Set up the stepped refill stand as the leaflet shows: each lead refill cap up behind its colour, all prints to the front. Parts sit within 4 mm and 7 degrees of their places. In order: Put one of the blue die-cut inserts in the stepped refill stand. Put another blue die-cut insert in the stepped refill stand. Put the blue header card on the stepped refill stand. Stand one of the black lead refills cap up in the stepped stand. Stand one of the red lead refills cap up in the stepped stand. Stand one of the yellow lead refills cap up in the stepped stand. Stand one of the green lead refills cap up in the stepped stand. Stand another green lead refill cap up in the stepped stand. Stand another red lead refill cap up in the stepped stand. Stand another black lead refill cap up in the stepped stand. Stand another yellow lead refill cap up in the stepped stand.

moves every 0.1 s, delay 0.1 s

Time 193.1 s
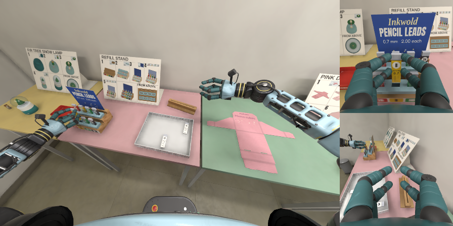C549 R539583358414526544544495590016t519484631i519516631m481516632r481484631e617567263 L370615344522516596597504477018t518517631i519483631m481483631r481517631e375572224 E501549

hold
hold
L500499499
hold
L501499500
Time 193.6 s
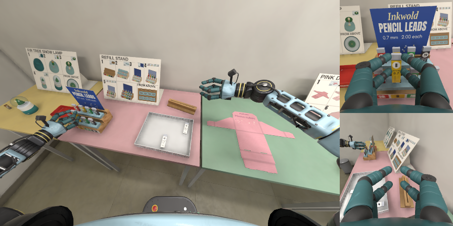C549 R539583358414526544544495590016t519484631i519516631m481516632r481484631e617567263 L369617343523517596597505476018t518517631i519483631m481483631r481517631e375572225 E501549

L502501501499500501500
L503503501
L503504501
L503505501
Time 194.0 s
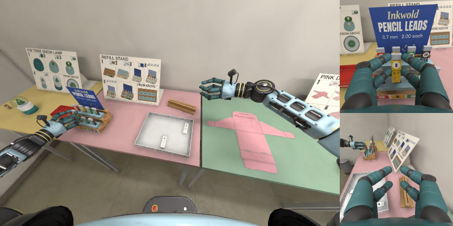C549 R539583358414526544544495590016t519484631i519516631m481516632r481484631e617567263 L370618344523518596597505476018t518517631i519483631m481483631r481517631e375572225 E501549

L502504502
L501505500502500499500
L500506497506500497500
L498508494509500496500
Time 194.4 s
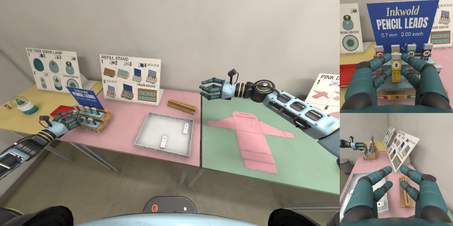C549 R539583358414526544544495590016t519484631i519516631m481516632r481484631e617567263 L370619344523517596597505476018t518517631i519483631m481483631r481517631e375573226 E501549

L498511493511500495500
L497513493510500495500
L498514494509500495500
L499513495
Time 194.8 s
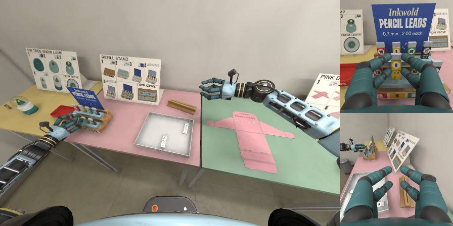C549 R539583358414526544544495590016t519484631i519516631m481516632r481484631e617567263 L369623343524506597597502476018t518517631i519483631m481483631r481517631e378581226 E501549

L501510497504499498500
L501506498
hold
L500501499500500500500
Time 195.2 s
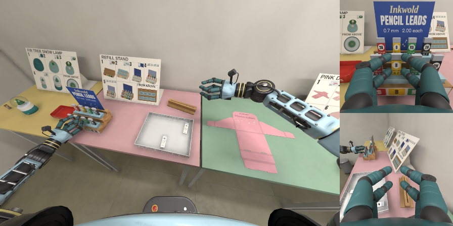C549 R539583358414526544544495590016t519484631i519516631m481516632r481484631e617567263 L369626342523500597597501477018t518517631i519483631m481483631r481517631e381586227 E501549

hold
hold
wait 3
L501499498
L502498498
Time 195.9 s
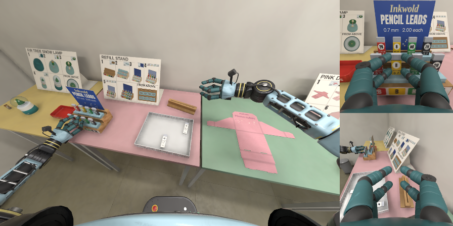C549 R539583358414526544544495590016t519484631i519516631m481516632r481484631e617567263 L369626342523501597597501477018t518517631i519483631m481483631r481517631e381586228 E501549

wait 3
L500499499
hold
Lt500497499i500505499m500505498r500494498
Lt500499500i500502500m500502500r500498500
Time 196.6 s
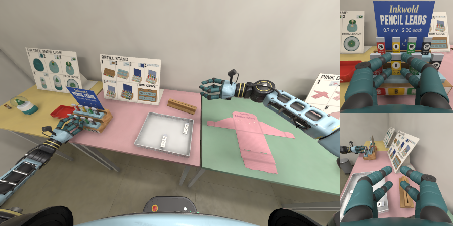C549 R539583358414526544544495590016t519484631i519516631m481516632r481484631e617567263 L369626342523501597597501477018t518517631i519483631m481483631r481517631e381586227 E501549

L500499498t500501500i500499500m500499500r500501500
Lt500503500i500497500m500497500r500503500
Lt500503500m500497500r500503500
hold
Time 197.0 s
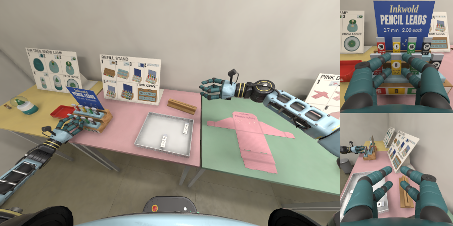C549 R539583358414526544544495590016t519484631i519516631m481516632r481484631e617567263 L369626342523501597597501477022t518519631i519481631m481481631r481519631e381586227 E501549

L501499499t500502500i500498500m500498500r500502500
Lr500502500
L501499498
L500499496t500501500m500499500
